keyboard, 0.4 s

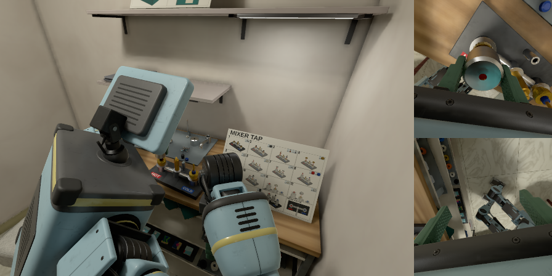R 33 470 313, 0 100 0, -30 0 -95, 110. L -224 551 802, 1 100 0, 100 -1 -10, 54. Base. Camera 687, 1 51 86, 100 -1 0

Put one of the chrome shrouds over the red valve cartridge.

L> f22 x5
